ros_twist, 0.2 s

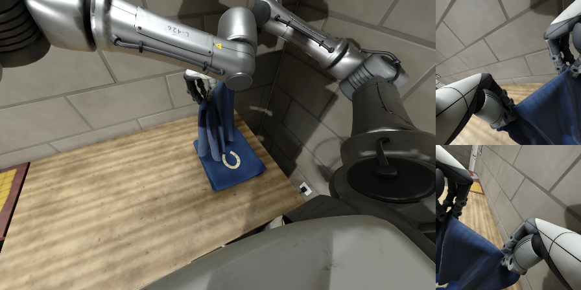R 665 -300 410, -5 8 -100, 71 71 2, 2, tips 16 35 135, 26 52 135, 8 54 137, -11 52 132. L 559 -178 410, 7 -5 -100, -80 -60 -3, 1, tips 16 -36 135, 25 -52 135, 7 -55 137, -11 -52 131. Base. Head -24 52. Camera 125 -35 729, 56 -25 -79, -41 -91 0

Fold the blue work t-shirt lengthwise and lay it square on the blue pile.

right_twist: {linear: {x: 0.068, y: -0.035, z: 0.011}, angular: {x: 0.02, y: -0.04, z: -0.24}}
right_gripper: {position: 0.001}
right_thumb: {thumb_x: 0.000, thumb_y: 0.000, thumb_z: 0.000}
right_index: {index_x: 0.000, index_y: 0.000, index_z: 0.000}
right_middle: {middle_x: 0.000, middle_y: 0.000, middle_z: 0.000}
right_ring: {ring_x: 0.000, ring_y: 0.000, ring_z: 0.000}
left_twist: {linear: {x: 0.099, y: -0.008, z: 0.011}, angular: {x: 0.03, y: -0.03, z: -0.26}}
left_gripper: {position: 0.000}
left_thumb: {thumb_x: 0.000, thumb_y: 0.000, thumb_z: 0.000}
left_index: {index_x: 0.000, index_y: 0.000, index_z: 0.000}
left_middle: {middle_x: 0.000, middle_y: 0.000, middle_z: 0.000}
left_ring: {ring_x: 0.000, ring_y: 0.000, ring_z: 0.000}
cmd_vel: {linear: {x: 0.000, y: 0.000}, angular: {z: 0.00}}
head: {pan: 0.00, tilt: 0.00}
